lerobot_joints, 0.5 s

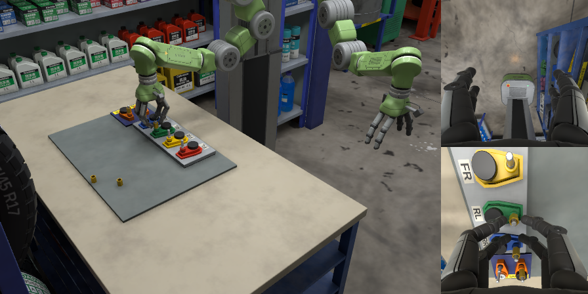R joints 87 -33 79 66 120 148 117, 99 -549 76, 0 1 -100, 11 -99 -1, 22, tips 18 -20 146, 18 19 146, -18 14 145, -18 -14 145. L joints -15 41 -3 75 118 150 -136, 601 57 76, 0 0 -100, 0 -100 0, 126, tips 18 74 147, 18 -74 147, -18 -74 147, -18 74 147. Torso joints 751. Base. Camera 1335 -1005 826, -72 42 -55, 51 86 -1
{"right_j1.pos": 87.2, "right_j2.pos": -32.5, "right_j3.pos": 79.0, "right_j4.pos": 65.8, "right_j5.pos": 120.2, "right_j6.pos": 147.6, "right_j7.pos": 116.7, "right_grip.pos": 18, "right_thumb_x.pos": 18.0, "right_thumb_y.pos": -19.6, "right_thumb_z.pos": 145.9, "right_index_x.pos": 18.4, "right_index_y.pos": 18.7, "right_index_z.pos": 146.1, "right_middle_x.pos": -18.4, "right_middle_y.pos": 14.1, "right_middle_z.pos": 144.8, "right_ring_x.pos": -18.4, "right_ring_y.pos": -14.0, "right_ring_z.pos": 144.6, "left_j1.pos": -15.0, "left_j2.pos": 41.5, "left_j3.pos": -3.4, "left_j4.pos": 75.3, "left_j5.pos": 118.5, "left_j6.pos": 149.6, "left_j7.pos": -136.4, "left_grip.pos": 100, "left_thumb_x.pos": 18.4, "left_thumb_y.pos": 74.0, "left_thumb_z.pos": 146.6, "left_index_x.pos": 18.4, "left_index_y.pos": -74.1, "left_index_z.pos": 146.5, "left_middle_x.pos": -18.4, "left_middle_y.pos": -74.1, "left_middle_z.pos": 146.5, "left_ring_x.pos": -18.4, "left_ring_y.pos": 74.1, "left_ring_z.pos": 146.5, "t1.pos": 750.8, "forward.pos": 0.0, "left.pos": 0.0, "turn_left.pos": 0.0}

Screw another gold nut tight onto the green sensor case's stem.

{"right_j1.pos": 85.4, "right_j2.pos": -32.0, "right_j3.pos": 84.5, "right_j4.pos": 56.7, "right_j5.pos": 126.1, "right_j6.pos": 139.9, "right_j7.pos": 59.9, "right_grip.pos": 20, "right_thumb_x.pos": 17.9, "right_thumb_y.pos": -20.5, "right_thumb_z.pos": 145.8, "right_index_x.pos": 18.4, "right_index_y.pos": 20.2, "right_index_z.pos": 146.1, "right_middle_x.pos": -18.4, "right_middle_y.pos": 20.4, "right_middle_z.pos": 146.5, "right_ring_x.pos": -18.4, "right_ring_y.pos": -20.0, "right_ring_z.pos": 146.6, "left_j1.pos": -15.0, "left_j2.pos": 41.9, "left_j3.pos": -4.5, "left_j4.pos": 75.7, "left_j5.pos": 119.0, "left_j6.pos": 149.0, "left_j7.pos": -135.9, "left_grip.pos": 100, "left_thumb_x.pos": 18.4, "left_thumb_y.pos": 74.0, "left_thumb_z.pos": 146.6, "left_index_x.pos": 18.4, "left_index_y.pos": -74.1, "left_index_z.pos": 146.5, "left_middle_x.pos": -18.4, "left_middle_y.pos": -74.1, "left_middle_z.pos": 146.5, "left_ring_x.pos": -18.4, "left_ring_y.pos": 74.1, "left_ring_z.pos": 146.5, "t1.pos": 752.8, "forward.pos": 0.0, "left.pos": 0.1, "turn_left.pos": 0.0}
